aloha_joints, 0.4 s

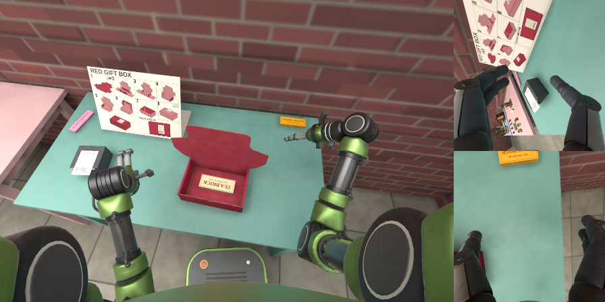R joints 26 7 112 45 -105 86, 530 -342 178, 33 -7 -94, -20 -98 0, 126, tips 0 -87 138, 12 86 139, -12 86 139. L joints 16 -19 135 0 -97 -1, 456 327 193, 82 23 -53, -51 -13 -85, 68, tips 0 43 146, 12 -42 147, -12 -41 147. Torso joints 704. Base. Camera 99 -3 873, 50 -2 -86, -4 -100 0
[0.279, -0.338, 2.350, -0.007, -1.696, -0.021, 0.54, 0.000, 0.043, 0.146, 0.012, -0.042, 0.147, -0.012, -0.041, 0.147, 0.452, 0.116, 1.956, 0.793, -1.833, 1.508, 1.00, 0.000, -0.087, 0.138, 0.012, 0.086, 0.139, -0.012, 0.086, 0.139, 0.704, 0.000, 0.000, 0.000]

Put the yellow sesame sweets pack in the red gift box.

[0.281, -0.336, 2.350, -0.006, -1.698, -0.023, 0.54, 0.000, 0.043, 0.146, 0.012, -0.042, 0.147, -0.012, -0.041, 0.147, 0.452, 0.117, 1.957, 0.793, -1.834, 1.508, 1.00, 0.000, -0.088, 0.138, 0.012, 0.086, 0.139, -0.012, 0.086, 0.139, 0.661, 0.000, 0.000, 0.000]
